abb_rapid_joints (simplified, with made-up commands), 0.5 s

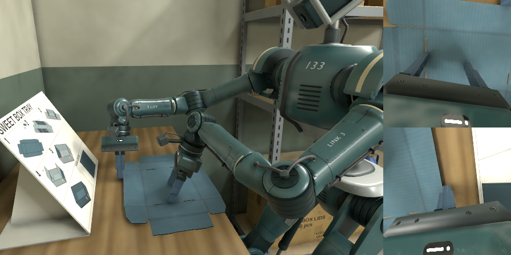R joints 63 25 -54 59 -108 85 -66, 604 -175 18, 6 31 -95, 100 -1 6, 0. L joints 58 10 -73 97 -142 92 63, 469 -42 17, 39 -9 -92, -22 -98 0, 90. Torso joints 337. Base. Camera 618 655 410, -27 -92 -29, -96 28 0
T_ROB_R: MoveAbsJ [63.1,25.2,-53.8,59.0,-108.1,85.4,-65.8], v10, fine, tool0;
T_ROB_R: g_MoveTo 0.0;
T_ROB_L: MoveAbsJ [57.7,9.6,-73.3,96.5,-142.4,92.3,63.1], v10, fine, tool0;
T_ROB_L: g_MoveTo 89.6;
Set_torso [337.2];
Set_base [0.0,0.0,0.0];

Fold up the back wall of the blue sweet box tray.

T_ROB_R: MoveAbsJ [60.5,30.8,-50.9,70.1,-105.3,85.4,-60.6], v100, fine, tool0;
T_ROB_R: g_MoveTo 0.3;
T_ROB_L: MoveAbsJ [56.8,9.8,-73.7,95.3,-142.5,91.3,63.4], v20, fine, tool0;
T_ROB_L: g_MoveTo 90.0;
Set_base [0.2,-0.1,0.0];
